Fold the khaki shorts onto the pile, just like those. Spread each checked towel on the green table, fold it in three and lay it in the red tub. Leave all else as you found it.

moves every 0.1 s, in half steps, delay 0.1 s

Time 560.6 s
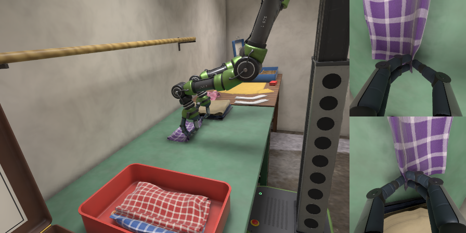C519 R526617569477597510412475540000t500487644i512504644m488505646e605529567 L503617517477597511588525460000t500517645i512499646m488499645e573535479

R488460508508500517500 L486460507508500517500
R485460509508500517500 L483458508508500517500
R481458509507500518500 L481458509507500518500
R478458510507500518500 L478456510509500519500
R475456511509500519500 L478456510509500519500
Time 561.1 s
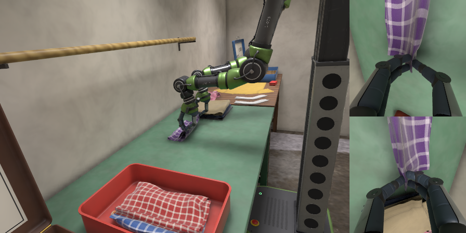C519 R522609571466593515415463538000t500487644i512504644m488505646e611531566 L499609519466593515585537462000t500516645i512499646m488499645e578536476

R477456512509500519500t500527484 L477454512509500519500
R476454514509500519500 L476454514508500521500
R476452515508500521500 L476454514508500521500
R476450515508498521500 L476452515508498521500
R477450516510498522500 L474450515509498519500
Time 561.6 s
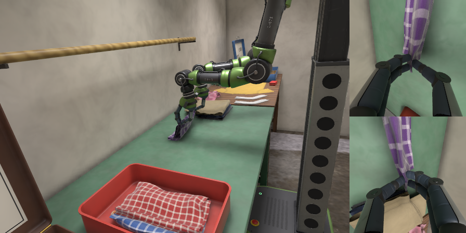C519 R517600573454587520421450536000t500488644i512504644m488505646e614533566 L493600522454586521579550465000t500516644i512499646m488499645e581537475

R476450515511498520500 L474450515509498519500
R476450514511500520500 L479450513510498522500
R478450514509498519500 L484448512510498522500
R485450515508496521500 L493448510508496521500
R488448517507492518500 L502446510507492518500
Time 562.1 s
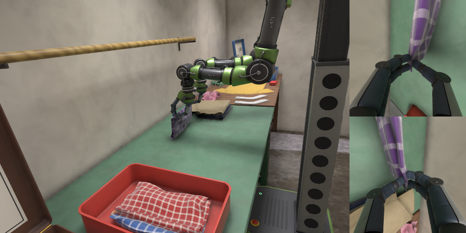C519 R512590576443578525428438531000t500488644i512504644m488505646e618534566 L489590524442578525572563469000t500516644i512499646m488499645e584537474

R493446521507488518500 L513446510505488518500
R498444525505486518500 L522446514505486518500
R502446529505484518500 L529446519505486518500
R504446535506484516500i500481490 L533448524506486516500
R507450538506486516500 L539450526506486516500
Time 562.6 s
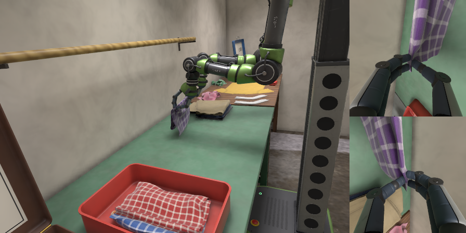C519 R510579581432570522434429522000t500488644i512504644m488505646e623535567 L492579527432570522566572478000t500516644i512499646m488499645e590538471

R509454539506486516500 L540454529506484516500
R509458539506486516500 L540458529506484516500
R510464537504484515500 L539464530504484515500
R508468536503484512500 L540468529503484512500
R509470535502484510500 L537472530502484510500
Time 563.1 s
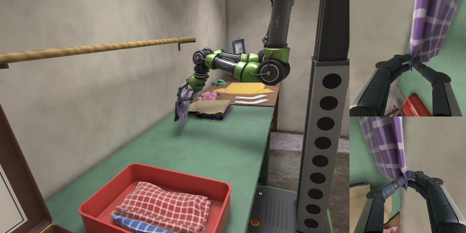C519 R512571589423562516439422513000t500488644i512504645m488505646e628536568 L499571533423562516560579487000t500516644i512499646m488499645e594538468

R509474535500484509500 L537474530501484507500
R509474535500484509500 L537476530501484507500
R507476534501484507500 L539476530501484507500
R509476535501484507500 L538476532501484507500
R509478535501484507500 L538478532501486507500
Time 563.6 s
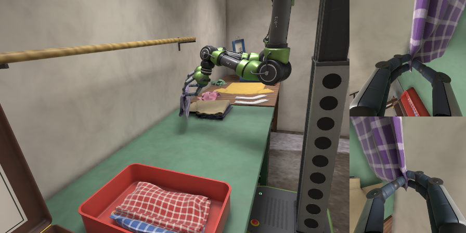C519 R513566595419558508442419506000t500488644i512504645m488505646e630537570 L506566539418557508557582494000t500516644i512499646m488499645e594538469

R509480535501486507500 L538480532499486506500
R510484533501486507500 L537484530499486506500
R510484533501486507500 L537486530499486506500
R508486532501486507500 L537486530502486505500
R509488530500488504500 L535488531502488505500
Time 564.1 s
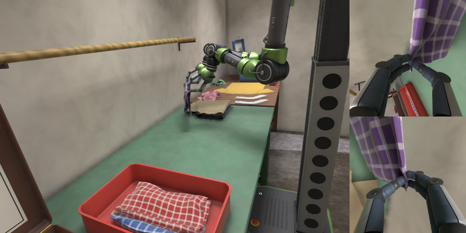C519 R514563602416554500446416500000t500488644i512504645m488505646e630537571 L513563545416554500554584500000t500516644i512499646m488499645e593538473

R509490530500488504500 L534490528500488504500
R509492528500488504500 L534492528500488504500
R508494526500488504500 L532492527500490504500
R509494524500490504500 L531494525500490504500
R508496521500492504500 L529496524500490504500
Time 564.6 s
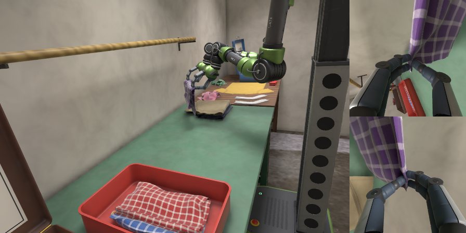C519 R515562607415552493449414496000t500488644i512504645m488505646e630536573 L519561551414551493551586504000t500516644i512499646m488499645e592537477

R509496519500492504500 L526498520
R505498513501494503500 L518498514501494503500
hold
hold
L503498499
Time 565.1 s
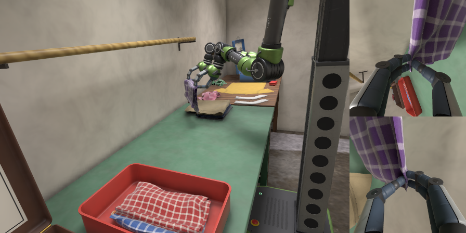C519 R516561610414550489450414494000t500488644i512504645m488505646e629536574 L523561554414550490549587506000t500516644i512499646m488499645e591537479

hold
hold
hold
hold
R499498497
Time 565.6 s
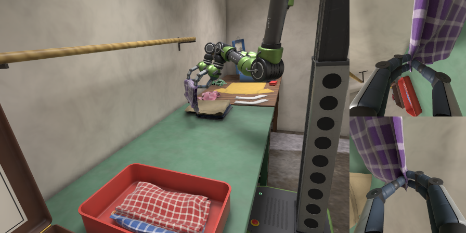C519 R516561610414550490450414494000t500488644i512504645m488505646e629536574 L523561554414550490549587506000t500516644i512499646m488499645e591537480

hold
hold
hold
hold
hold
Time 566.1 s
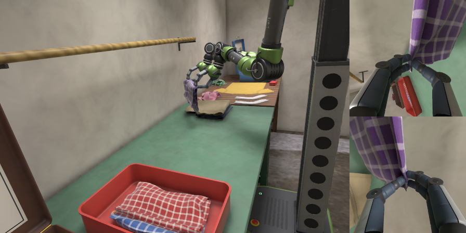C519 R516561610414550490450414494000t500488644i512504645m488505646e629536574 L523561554414550490549587506000t500516644i512499646m488499645e591537480

hold
hold
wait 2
B501502503
B503506509
R502498496 B505511519
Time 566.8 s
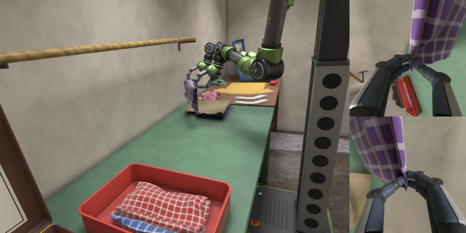C519 R515561609414550489450413494000t500488644i512504645m488505646e628536574 L522561553414550489549587506000t500516644i512499646m488499645e591537478

B508518529
B511524539
B513529548
B515534556
B517538563
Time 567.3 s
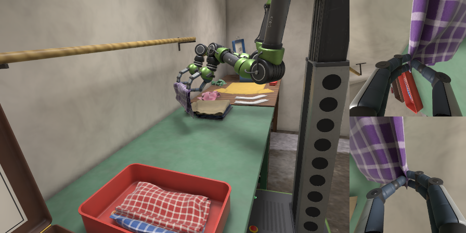C519 R492561583417550478451414487000t500488644i512504645m488505646e607536562 L507561529416550478548587513000t500516644i512499646m488499645e585537462

B518542568
B518545574
B519548578
B520550581
B521551582
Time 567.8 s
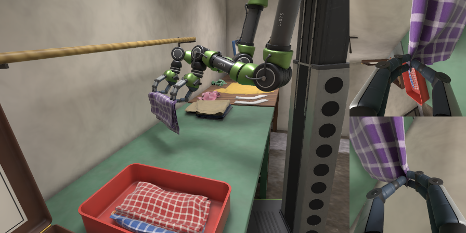C519 R459561524425550456457414475000t500488644i512504645m488505646e575536533 L488561476425550456543587525000t500516644i512499646m488499645e580537431

B521551583
B521550582
B520549580
B519547577
B518544573
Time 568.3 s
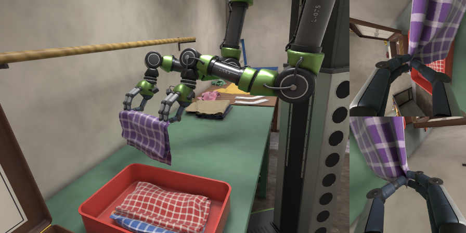C519 R442561450442550436466414463000t500488643i512504645m488505646e550536493 L484561412441550436534587537000t500516644i512499646m488499645e586537397

B517541567
B516537560
Rt500526485 B514532553
B512526545
B510521536
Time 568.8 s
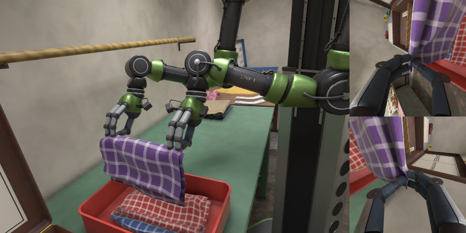C519 R445561392458551425475414456000t500489643i512504645m488504646e540536460 L494561364457550425524587544000t500516644i512499646m488499645e595537374

B507516526
B505510516
hold
hold
hold
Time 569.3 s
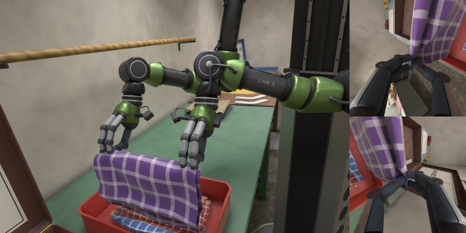C519 R448561374463550422478414454000t500489643i512504645m488504646e539536452 L499561350462550422521587545000t500516644i512499646m488499645e598537369

B500500501
hold
hold
hold
hold
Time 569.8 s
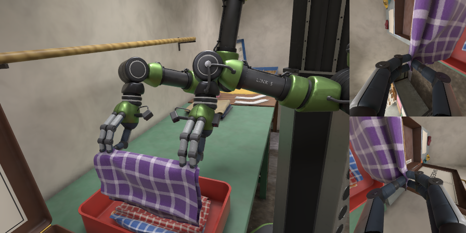C519 R448561375463550422478414455000t500489643i512504645m488504646e539536452 L499561351463550422521587545000t500516644i512499646m488499645e598537369

hold
hold
hold
hold
hold
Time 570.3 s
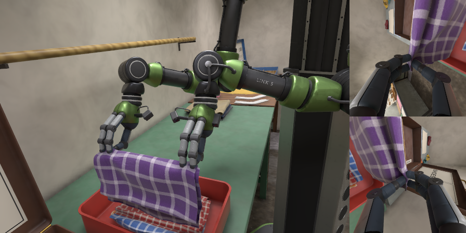C519 R448561375463550422478414455000t500489643i512504645m488504646e539536452 L499561351463550422521587545000t500516644i512499646m488499645e598537369

R497502501 L497502501
R490506502503500499500 L490508502503500499500
R485512504 L485512504505500498500
R481514504505500498500 L481514504
R481518504505500498500 L479518504505500498500
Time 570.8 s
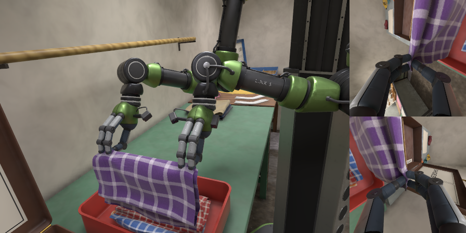C519 R446563375463551422478414454000t500489643i512504645m488504646e537536451 L497563351463551422522586546000t500516644i512499646m488499645e596537369

R481518504506500496500 L479518504505500498500
R481522504506500496500 L479522502506500496500
R481522504508500497500 L481522503508502497500
R481524503508502497500 L481526503508502497500
R483526503508502497500 L484528502508500497500
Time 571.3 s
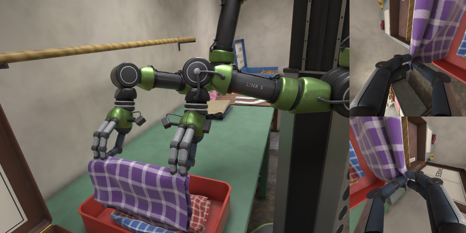C519 R442567376465555425476417450000t500489643i512504645m488504646e533535449 L492567352464555425524584550000t500516644i512499646m488499645e592536370

R487528501508502497500 L486528502508500497500
R489530500508500497500 L489530500509500495500
R495534498508500497500 L495534498509500495500
R497536497509500495500 L497536497511502494500
R500538496511500494500 L500538496511500494500
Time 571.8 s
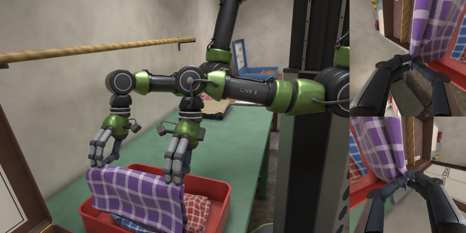C519 R439574376465560428474420446000t500489643i512504645m488504646e530534447 L490573352466560428526580554000t500516644i512499646m488500645e589535369

R500540496511500494500 L500540496511500494500
R502540496513500495500 L500540496511500494500
R501540498513500495500 L501540498513500495500
R505536504511500494500 L505536504512500497500
R510532513511500496500 L510534513511500496500
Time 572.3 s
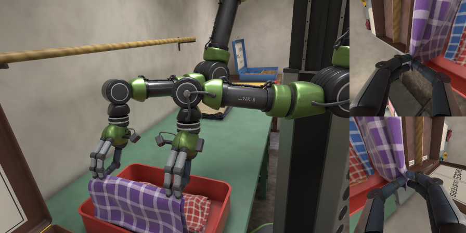C519 R439582376468567433471426440000t500489643i512504645m488504646e527532445 L489582351468567433529574560000t500516644i512499646m488500645e588535369

R514530524509500495500 L514530522509500495500
R518526530508500497500 L518528530509500495500
R519526532509500495500 L519526532509500495500
R519524532509500495500 L519526532511500496500
R517524531511500496500 L518526530511500496500
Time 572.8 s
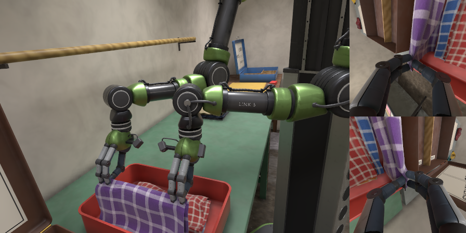C519 R441588380470572437468431435000t500489643i512504645m488504646e528533446 L492588356470572437531569565000t500516644i512499646m488500645e589535369

R516524529511500496500 L516524529511500496500
R516524529508500497500 L516524529508500497500
R516522527508500497500 L516522529508500497500
R516522527508500497500 L516522527508500497500
R515522526509500495500 L515522524509500495500
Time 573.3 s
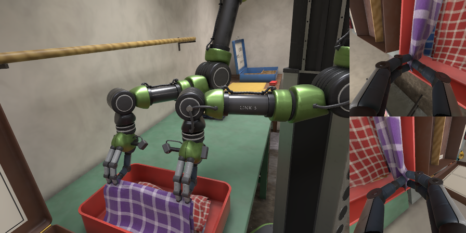C519 R444593386472576442467435431000t500489643i512504645m488504646e530534447 L494593362472576442533565569000t500516644i512499646m488500645e590535369

R514522524509500495500 L514524524509500495500
R512522523508500497500 L513524521508500497500
R511522520508500497500 L511522520508500497500
R511520520508500497500 L512520518508500497500
R512518518 L512518518
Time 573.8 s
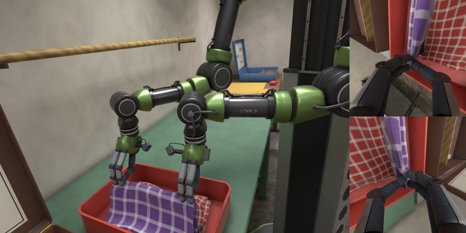C519 R446598391474580446465440428000t500489643i512504645m488504646e531534448 L497598366474580446535560572000t500516644i512499646m488500645e590535370

R511518516505500498500 L511518516505500498500
R509516515505500498500 L511518516505500498500
R508514512505500498500 L510516513505500498500
R507510510
hold
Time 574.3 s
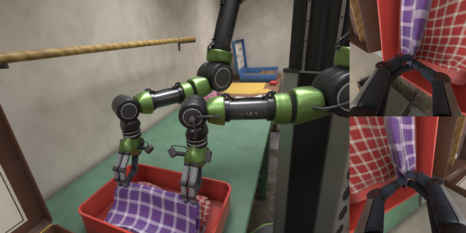C519 R447602394476583449464444426000t500489643i512504645m488504646e531534449 L498602370476582449536557574000t500516644i512499646m488500645e590535370

hold
hold
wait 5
R504502502503500499500 L505504502503500499500
R506506507 L506508507505500498500
R510512511506500496500 L510514511508502497500
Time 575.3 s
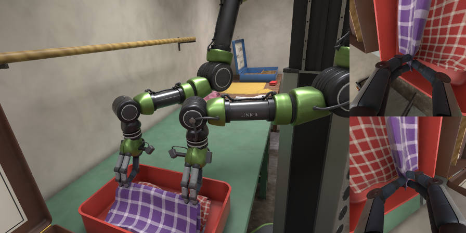C519 R448603395476583450464445425000t500489643i512504645m488504646e531534449 L499603370476583450536555575000t500516644i512499646m488500645e590535370

R512514516508500497500 L511516516508502497500
R513516519511500496500 L513518519508500497500
R515518520511500496500 L514518522511500496500
R514518522511500494500 L516518523511500496500
R515518524511500494500 L516518523513500495500
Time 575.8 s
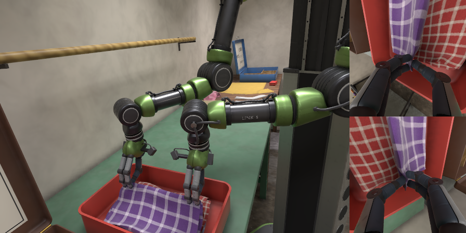C519 R450606398479587455462450422000t500489643i512504645m488504646e531534449 L501606374478587455538550578000t500516644i512499646m488500645e590536370

R515516524511500494500 L515518524513500495500
R515516524513500495500 L515516524513500495500
R515514524513500495500 L514514524513500495500
R514512524513500495500 L514512524511500494500
R512510523511500496500 L513510521511500494500
